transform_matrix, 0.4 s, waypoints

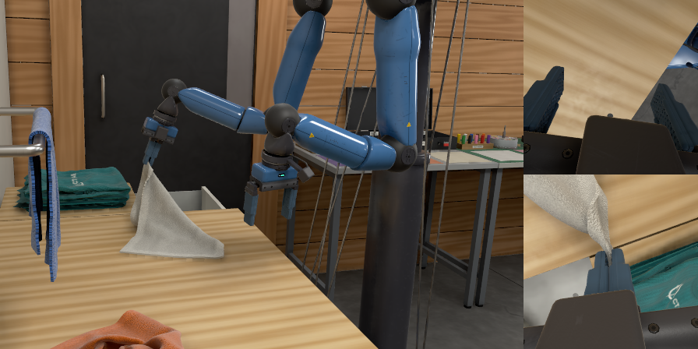R 529 -350 993, 35 -1 -94, 94 -1 35, 5. L 342 209 981, 4 -15 -99, -96 -28 0, 94. Base. Camera 792 1425 1384, -32 -92 -23, -95 32 4
right matrix: 0.011 0.938 0.346 0.529 1.000 -0.008 -0.009 -0.350 -0.006 0.346 -0.938 0.993; gripper: 0.005
left matrix: 0.276 -0.960 0.041 0.342 -0.949 -0.279 -0.147 0.209 0.152 0.001 -0.988 0.981; gripper: 0.094
base: 0.000 0.000 0.000

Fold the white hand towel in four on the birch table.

right matrix: 0.016 0.954 0.300 0.537 1.000 -0.013 -0.013 -0.381 -0.009 0.300 -0.954 0.964; gripper: 0.000
left matrix: 0.279 -0.959 0.049 0.342 -0.947 -0.284 -0.149 0.209 0.157 -0.005 -0.988 0.982; gripper: 0.093
